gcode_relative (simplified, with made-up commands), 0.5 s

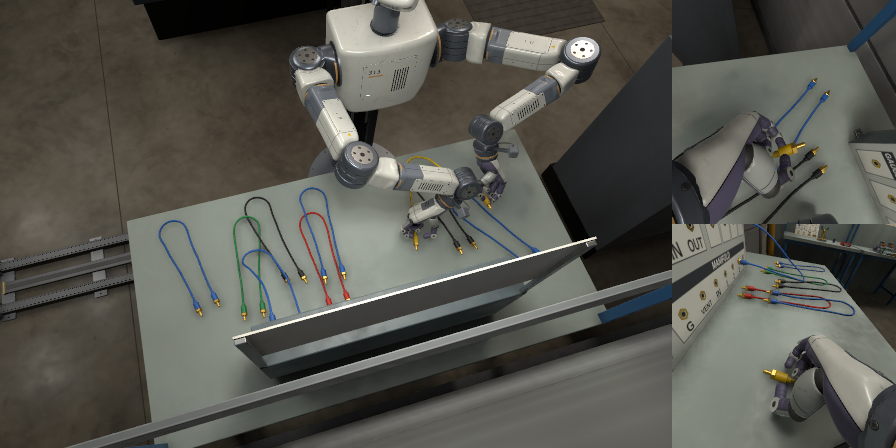R 557 -10 18, 44 -13 -89, -28 -96 0, 15, tips 17 26 107, 17 68 108, 7 44 74, -10 41 65, -21 39 59. L 524 189 97, 60 -50 -63, -12 -83 55, 3, tips 17 -34 106, 18 -58 109, 7 -45 62, -10 -43 55, -22 -42 51. Base. Camera 988 -416 1350, -37 12 -92, 26 97 2

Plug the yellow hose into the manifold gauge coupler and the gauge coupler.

T1 G91 G1 X1.5 Y-5.1 Z-21.4 A0.0 B0.1 C1.0 S15.2
T2 G91 G1 X0.0 Y0.0 Z0.0 A0.0 B0.0 C0.0 S0.0
